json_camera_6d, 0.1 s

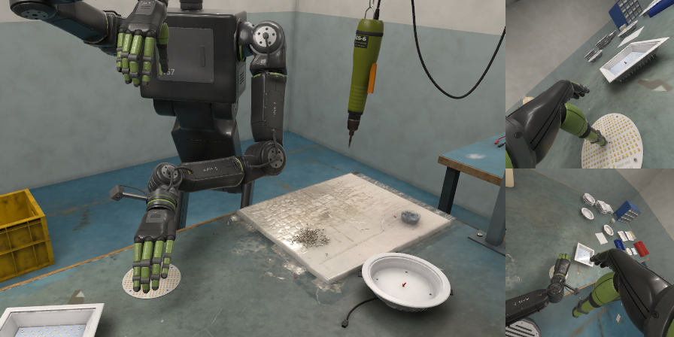R -197 -191 858, -2 91 41, -17 41 -90, 96, tips 15 -12 123, 21 106 124, 4 106 125, -13 107 122, -28 104 102. L -207 217 845, 1 100 -6, -3 6 100, 96, tips 14 8 124, 21 -106 124, 4 -106 125, -13 -107 122, -28 -104 102. Camera 591, 2 -91 -41
{"right": {"position": [-0.197, -0.191, 0.858], "rotation": [0.985, 0.089, -0.147, -0.171, 0.405, -0.898], "gripper": 0.096, "thumb": [0.015, -0.012, 0.123], "index": [0.021, 0.106, 0.124], "middle": [0.004, 0.106, 0.125], "ring": [-0.013, 0.107, 0.122], "little": [-0.028, 0.104, 0.102]}, "left": {"position": [-0.207, 0.217, 0.845], "rotation": [-1.000, 0.005, -0.026, -0.026, 0.056, 0.998], "gripper": 0.096, "thumb": [0.014, 0.008, 0.124], "index": [0.021, -0.106, 0.124], "middle": [0.004, -0.106, 0.125], "ring": [-0.013, -0.107, 0.122], "little": [-0.028, -0.104, 0.102]}}

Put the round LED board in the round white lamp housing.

{"right": {"position": [-0.197, -0.190, 0.858], "rotation": [0.985, 0.088, -0.148, -0.171, 0.405, -0.898], "gripper": 0.096, "thumb": [0.015, -0.012, 0.123], "index": [0.021, 0.106, 0.124], "middle": [0.004, 0.106, 0.125], "ring": [-0.013, 0.107, 0.122], "little": [-0.028, 0.104, 0.102]}, "left": {"position": [-0.216, 0.209, 0.873], "rotation": [-1.000, 0.008, -0.025, -0.025, 0.058, 0.998], "gripper": 0.096, "thumb": [0.016, 0.013, 0.122], "index": [0.021, -0.106, 0.124], "middle": [0.004, -0.106, 0.125], "ring": [-0.013, -0.107, 0.122], "little": [-0.028, -0.104, 0.102]}}
